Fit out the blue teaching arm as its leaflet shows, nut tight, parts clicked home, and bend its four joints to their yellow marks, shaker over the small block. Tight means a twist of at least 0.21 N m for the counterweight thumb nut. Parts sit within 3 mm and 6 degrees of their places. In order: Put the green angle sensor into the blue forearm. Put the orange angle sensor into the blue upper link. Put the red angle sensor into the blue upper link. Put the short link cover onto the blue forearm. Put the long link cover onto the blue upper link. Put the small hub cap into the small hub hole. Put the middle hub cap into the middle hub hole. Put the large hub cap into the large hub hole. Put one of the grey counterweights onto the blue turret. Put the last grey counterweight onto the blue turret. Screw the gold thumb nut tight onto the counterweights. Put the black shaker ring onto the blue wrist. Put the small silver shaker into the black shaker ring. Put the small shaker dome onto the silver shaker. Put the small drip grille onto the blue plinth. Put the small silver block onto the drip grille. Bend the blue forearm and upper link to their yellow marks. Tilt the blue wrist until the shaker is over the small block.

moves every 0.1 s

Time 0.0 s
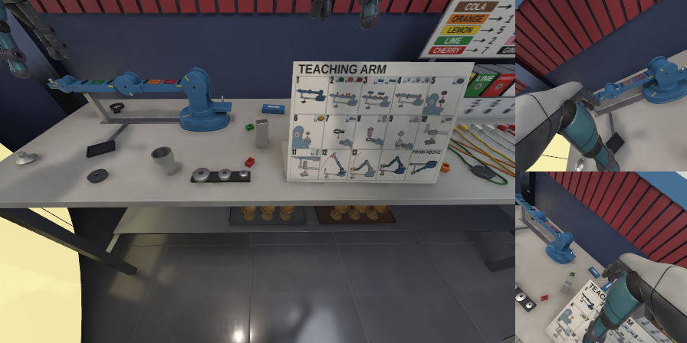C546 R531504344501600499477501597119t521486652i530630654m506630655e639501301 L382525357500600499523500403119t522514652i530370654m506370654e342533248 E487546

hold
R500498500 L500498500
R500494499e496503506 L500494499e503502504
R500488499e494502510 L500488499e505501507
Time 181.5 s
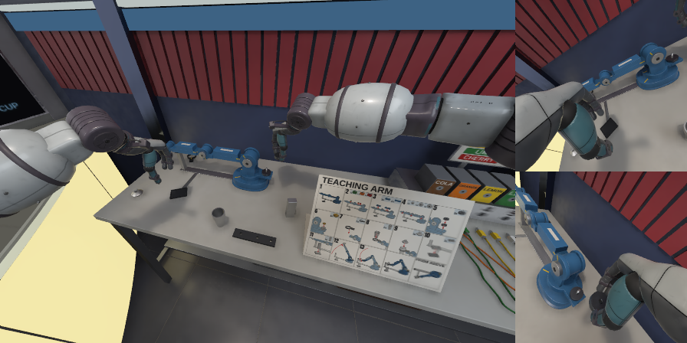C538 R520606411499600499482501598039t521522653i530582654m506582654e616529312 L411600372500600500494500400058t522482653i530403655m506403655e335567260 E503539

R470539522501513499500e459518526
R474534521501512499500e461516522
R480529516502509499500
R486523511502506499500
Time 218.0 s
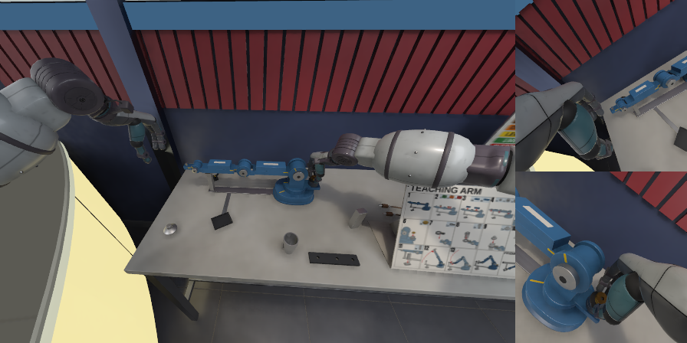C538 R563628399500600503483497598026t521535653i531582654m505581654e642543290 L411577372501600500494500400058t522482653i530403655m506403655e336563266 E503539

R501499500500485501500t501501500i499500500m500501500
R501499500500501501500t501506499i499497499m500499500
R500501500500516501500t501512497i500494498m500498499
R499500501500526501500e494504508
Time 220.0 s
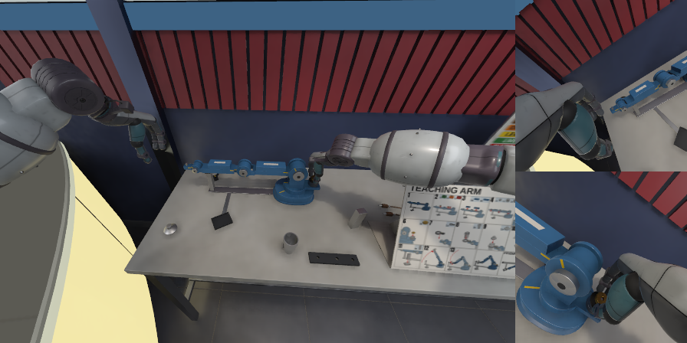C538 R563629399501600503494497600025t521535653i530581654m506581654e641544291 L411577372501600500494500400058t522482653i530403655m506403655e336563266 E503539

R502500500500472500500i500500501m500500501
R501500500500485501500t500501500i500501501m500502501
R501499501500501501500t501506499i500498499m500499500
R500500500500516501500t501512497i500494498m500498499e497501504
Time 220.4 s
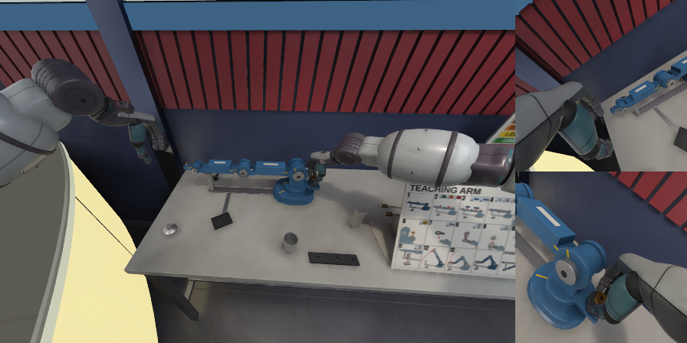C538 R563629399500600503480497598024t521536653i530580654m506581654e643543289 L411577372501600500494500400058t522482653i530403655m506403655e336563266 E503539

R499500500500526501500t501515496i500493498m500496499
R499500501500531501500i499493498
R499499502500532501500t503513497i499492498m500497499e487504515
R499499502500531501500
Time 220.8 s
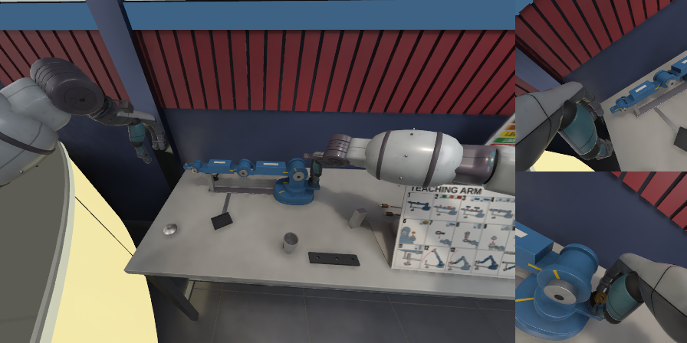C538 R563628399499600502522498597021t520538653i530579654m506579654e639544293 L411577372500600500495500400058t522482653i530403655m506403655e336563266 E503539

R499500502500528500500t503510498i500494499m500498500
Rt501504499i500498499m500499500
R500499501500499499500t500500499i500501500m500501500
R500499500500484499500i500502500e507495492
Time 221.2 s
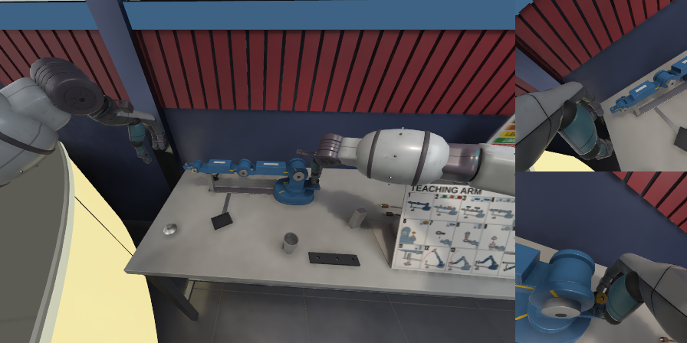C538 R563628399499600503535498594024t519536653i530580654m506579654e636545296 L411577372501600500494500400058t522482653i530403655m506403655e337563266 E503539

R501500500500474499500t501500500m500502500
R501500499500470499500i500501500
R502501499500469499500t500501500e514495485
R502500500500469500500i500499500
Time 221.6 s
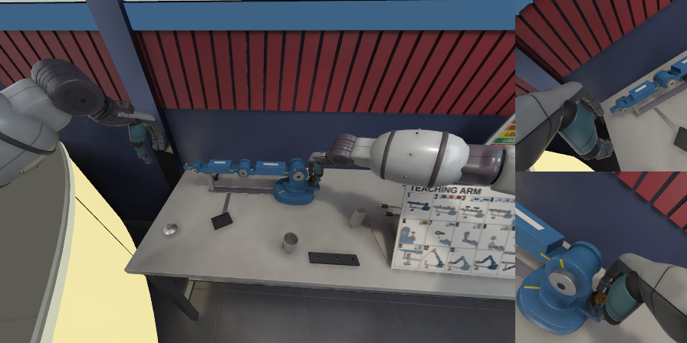C538 R563628399501600502494498600025t520535653i530581654m506581654e641543291 L411577372501600500494500400058t522482653i530403655m506403655e336563266 E503539

R501500500500471500500t501500500
R501500500501485501500i500500501m500501500
R501500500500501501500t501505499i500499500m500499500e501498499
R500500500500517501500t501511498i500495499m500498500e497500503
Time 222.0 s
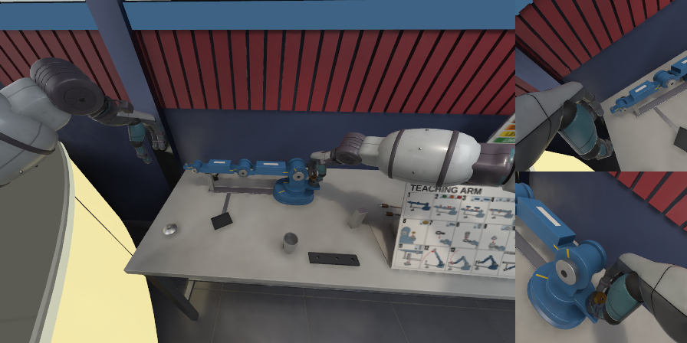C538 R563628399500600503480498598024t522536653i530581655m506580654e643542289 L411577372500600500494500400058t522482653i530403655m506403655e336563266 E503539

R499500501500526501500
R499500501500530501500t501508498
R499500501500531501500t502509498e487505515
R499500502500532500500t502510497i499495498m500499499
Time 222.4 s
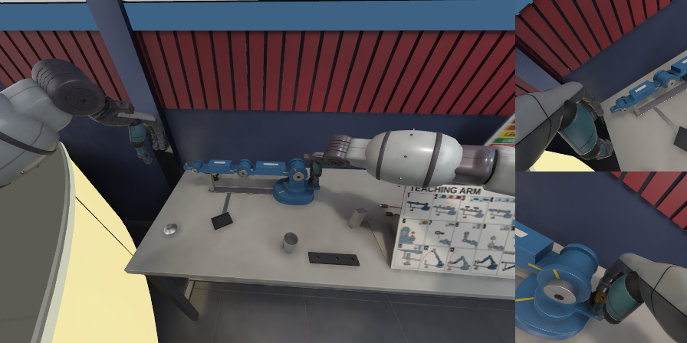C538 R563629399499600503522498598022t521537653i530580655m506579654e640544293 L411577372500600500494500400058t522482653i530403655m506403655e336563266 E503539

R499500502500529500500t502508498
R499499501500515500500t501503500i500499500m500499500
R500499501500499499500t501500500i501501500m500501500
R501499500500484499500t501499500i501501500e507494493
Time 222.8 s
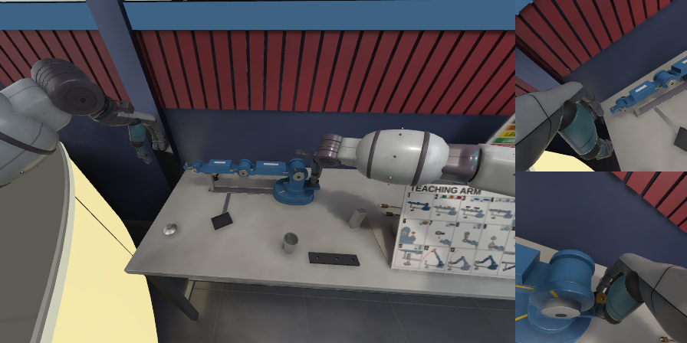C538 R563629399499600503535498594024t520536653i530580654m505579654e636546296 L411577372501600500494500400058t522482653i530403655m506403655e337563266 E503539

R501500500500474499500i500501500m500502500
R501500499500470499500i500502501
R501501499500469499500i500501500e513495485
R502500500500469500500t499500500
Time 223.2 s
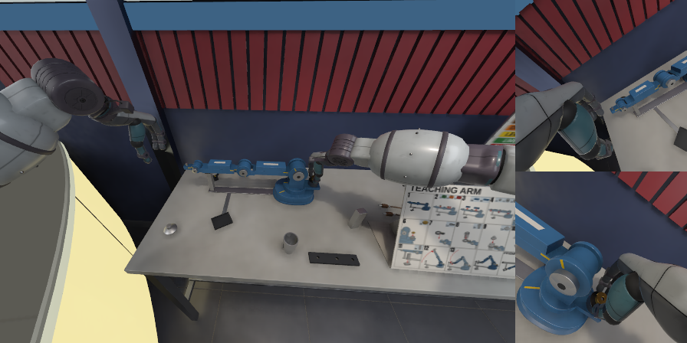C538 R563629399501600502494498600026t521535653i530582654m505581654e641543292 L411577372501600500494500400058t522482653i530403655m506403655e336563266 E503539

R502499500501471500500t500499500i499498500m500500501
R502500500501485500500t500501500i499501500m500501501
R501500500500501501500t500505499i500498499m501500500
R499500500499516502500t501509498i500495499m500498499e497501504
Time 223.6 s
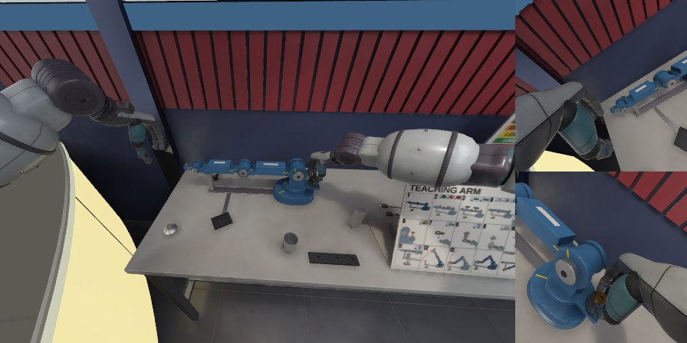C538 R563629399500600503480497598025t521536653i530581654m506581654e643543289 L411577372501600500494500400058t522482653i530403655m506403655e336563266 E503539

R499500501500526501500i500496499
R499500501500530501500
R499500501500531501500t502508498i500496499e487504515
R499500501500531500500t502509498i500495499
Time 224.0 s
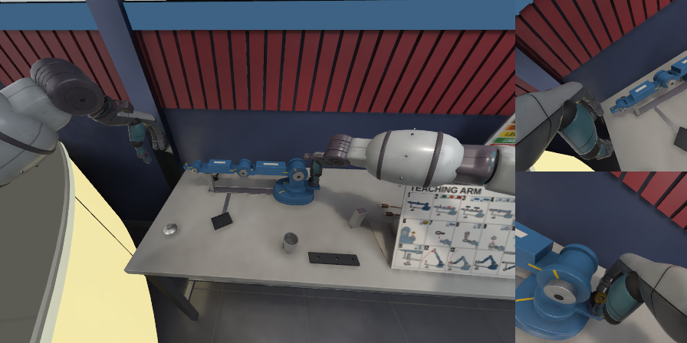C538 R563628399499600503522498598022t520537652i530580654m505580654e640544293 L411577372500600500495500400058t522482653i530403655m506403655e336563266 E503539

R499500502500530500500t502510498i500494499m501499500
R499500502500519500500t503512497i499493498m501498499
R500500501500508499500
Rt504513497i499493498m500497499
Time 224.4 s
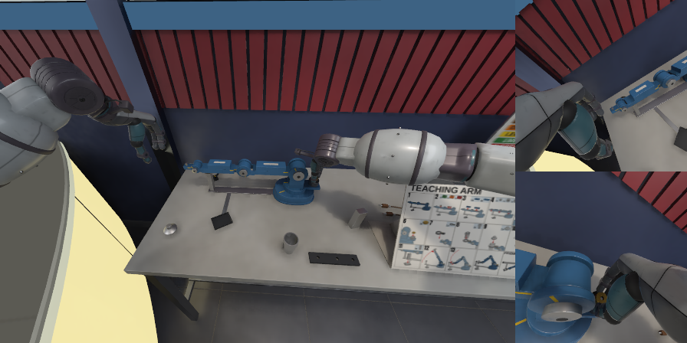C538 R563628399499600503543498590021t520538652i530579654m506579653e635545297 L411577372501600500494500400058t522482653i530403655m506403655e337563266 E503539

hold
R500499501500499500500t503510498i500494499m500498500
R500499501500496500500t501503500i500498500m500499500
R500500501500491499500t499500500i500501500m500501500e504495496
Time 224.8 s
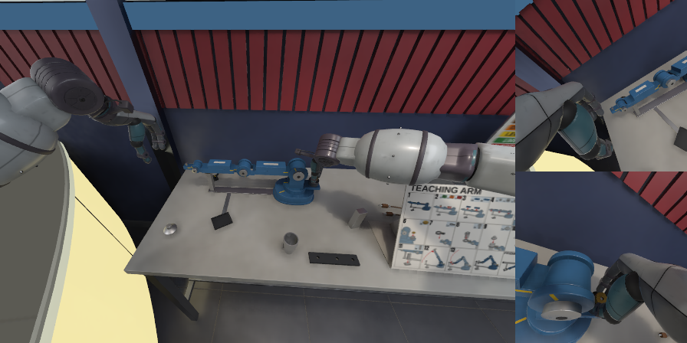C538 R563628399499600503540498592022t520536653i530580654m506579654e636545297 L411577372501600500494500400058t522482653i530403655m506403655e336563266 E503539

R500500500500482499500t500500499
R501500500500474499500m500502500
R502501499500470500500e515496483
R502500499500469500500t499501500
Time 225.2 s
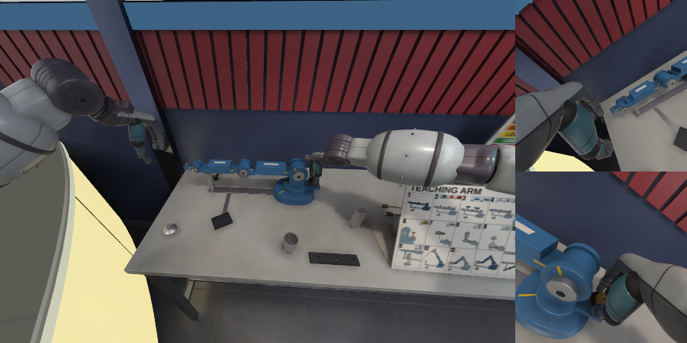C538 R563629399500600503505497600025t521535652i530580654m506581654e640544293 L411577372501600500494500400058t522482653i530403655m506403655e336563266 E503539

R502500500500469500500m500499500
R502501500500471500500t500499501m500500501
R502500500500485500500i500501501m500502501
R501500500500501501500t501505499i500498500m500501500e501498499
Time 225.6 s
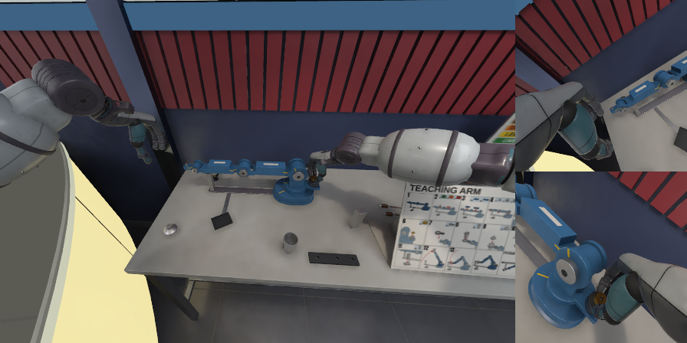C538 R563629399500600503476498597027t521534653i530581655m506582654e643542289 L411577372501600500494500400058t522482653i530403655m506403655e336563266 E503539

R499501500500516501500t501512497i500493498m500497499e497501504
R499500500500526501500t501509498i500495498m500497499
R499500501500530501500i500495499
R499499501500531501500t503508499i500494499m500498500e487504515
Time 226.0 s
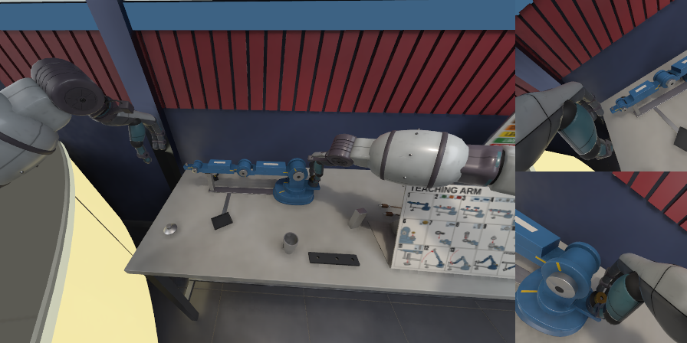C538 R563629399499600502511498599022t520537653i530580654m506579654e641544292 L411577372501600500494500400058t522482653i530403655m506403655e336563266 E503539

R499499501500531500500t503510498i500493499
R499500501500529500500t502508498i500495498
Rt501502499i500498499m500500499
R500500501500499499500t500499500i500501500m500501500
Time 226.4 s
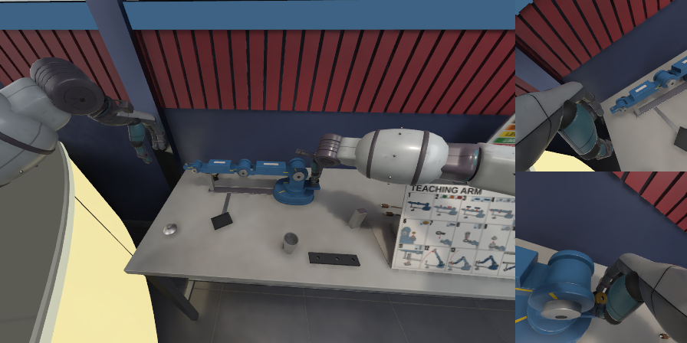C538 R563628399499600503540498592023t519536653i530579654m506579654e636545297 L411577372501600500494500400058t522482653i530403655m506403655e337563266 E503539

R500499500500483499500e507494492
R501500499500474499500t501500500i500502500m500501500
R502500499500470499500m500501500
R502502499500469499500e514496485
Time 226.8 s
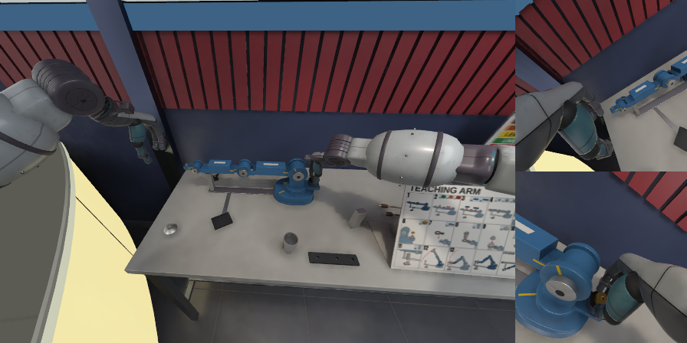C538 R563629399501600502505498600025t520535653i530581654m506580654e640544293 L411577372501600500494500400058t522482653i530403655m506403655e336563266 E503539

R501500500501469500500
R501499500501472500500t501500500
Ri500497500m500498500
R501500500500501501500t501505499i499498500m500499500
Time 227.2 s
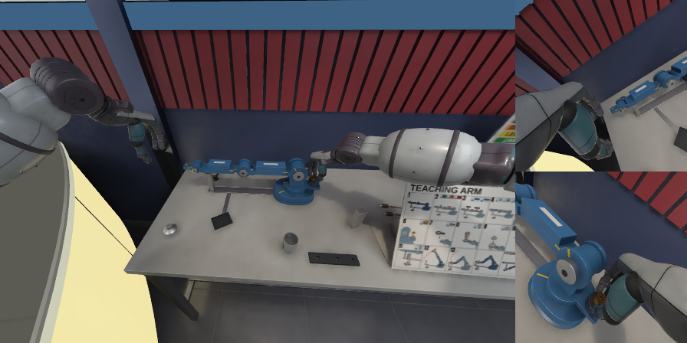C538 R563628399500600503475497597025t521534653i530580654m506580654e643542289 L411577372501600500494500400058t522482653i530403655m506403655e336563266 E503539

R500501500499516502500t501511498i499496499m500498500e496501505
R499501501499526501500t501510498
R499500501500530501500t501506499
R499500501500531501500t501507498i500496499m500499499
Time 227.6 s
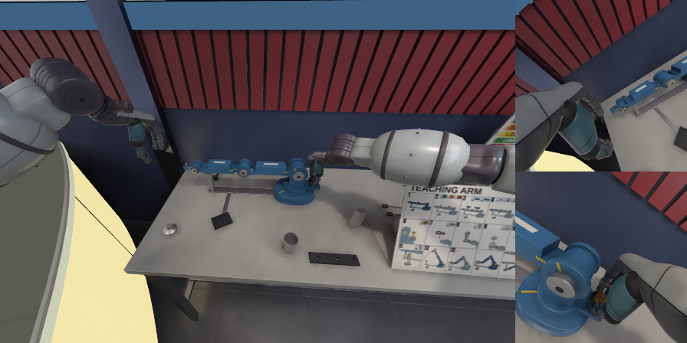C538 R563628399499600503511498599022t521537653i530580654m506579654e641543291 L411577372501600500495500400058t522482653i530403655m506403655e337563266 E503539

R499500502500531500500t502509498i500495499e483503518
R499500502500529500500t502507498i500496499
R499500501500516499500t501502500i500499500m500500501
R500500500500499499500t501500500i500501500
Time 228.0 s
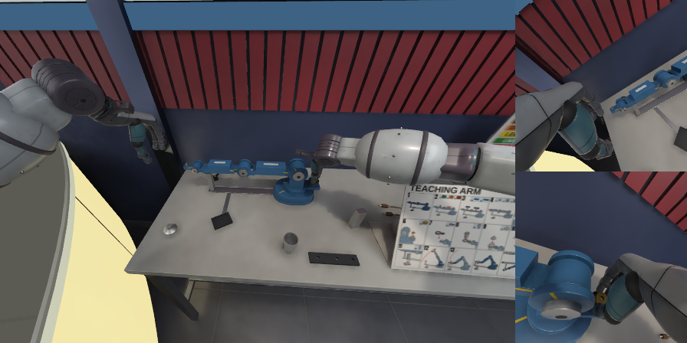C538 R563629399499600503540498592023t520536653i530580654m506579654e636545297 L411577372501600500494500400058t522482653i530403655m506403655e337563266 E503539

R500500500500483499500t501499500i500502500m500501500
R501500500500474499500m500501500e513494487
R502500500500470499500
R501500500500469499500
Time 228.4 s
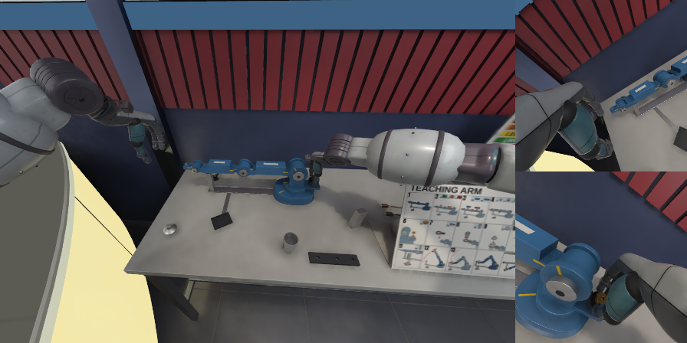C538 R563628399500600502505498600026t521535653i530582654m506580654e640543293 L411577372501600500494500400058t522482653i530403655m506403655e336563266 E503539

R502500500501469500500t499501500i500499500e511494487
R502500500501472500500t500499500i500500501m500498500
R502499500i500497500
R501500500500501501500t500503500i500499500m500499500
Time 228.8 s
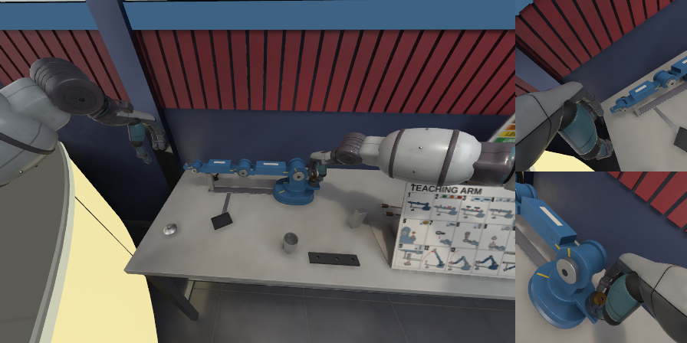C538 R563628399500600503475497597025t521534653i530581655m506579654e643541289 L411577372501600500494500400058t522482653i530403655m506403655e336563266 E503539

R499500500499516501500t501510498i500496498m500498499
R499500500499526501500t501511498i500495499m500498499
R499500501500530501500t501508498i500496499e490504511
R499499501500531501500t502508498i500496499
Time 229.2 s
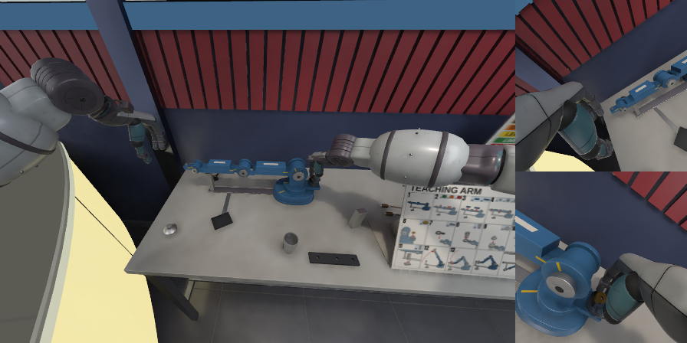C538 R563629399499600502511498599022t521537653i530580654m506578654e641543292 L411577372501600500494500400058t522482653i530403655m506403655e336563266 E503539

R499499501500532500500t502509498i499495498m500498499
R499500501500530500500t502511497i499494498m500497499e482503519
R499499501500519499500t502512497i500493498
Ri500493498
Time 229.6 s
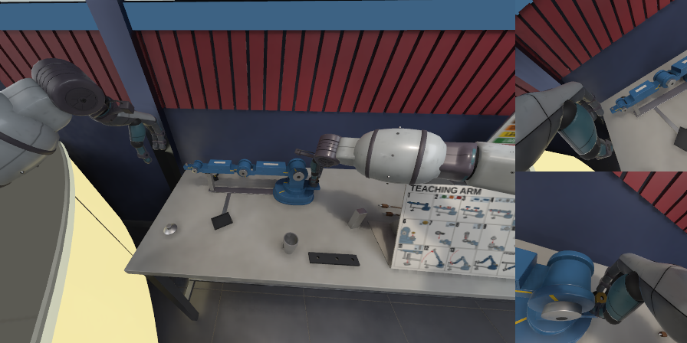C538 R563629399499600502543498590021t520537653i530579654m505578654e635545297 L411577372501600500494500400058t522482653i530403655m506403655e337563266 E503539

Rt503513497i500493498m501496499
R500499501500500500500
Rt502509498i500494499m500497499
R500500501500496500500t500503499i500498499m500499499
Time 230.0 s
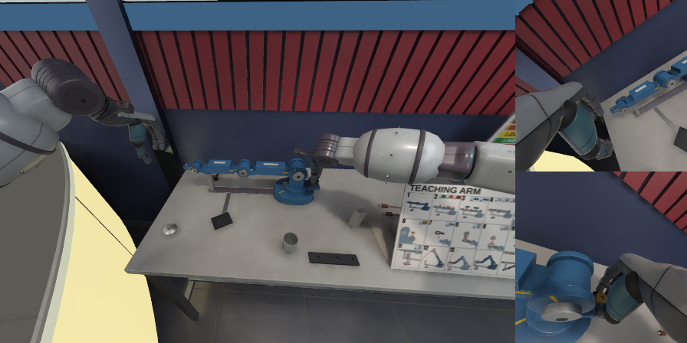C538 R563629399499600502543498590021t520537653i530579654m506578654e635545298 L411577372500600500494500400058t522482653i530403655m506403655e336563266 E503539

R500500501500491500500t500500499i500501500m500501500
R500500500500482499500t500500499
R500500500501475499500t500501500i500502500m500502500e514496486
R501500499501470500500t500501500
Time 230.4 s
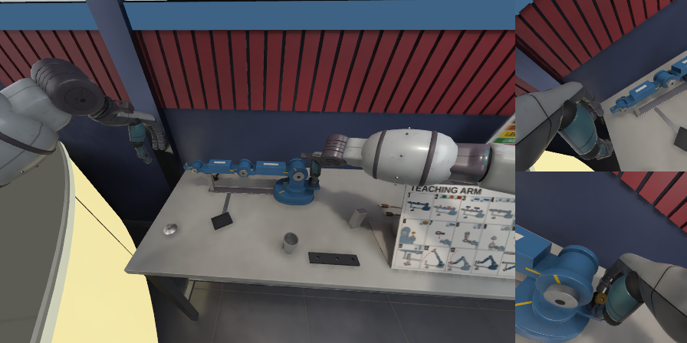C538 R563628399500600503516497599025t521535653i530581654m506580654e638543294 L411577372501600500494500400058t522482653i530403655m506403655e336563266 E503539

R502500499500469500500
R502499500500469500500i500499500e511493487
R501500500500472500500t500499501i500501501m500500501
R501500501500485501500i500498501m500498501
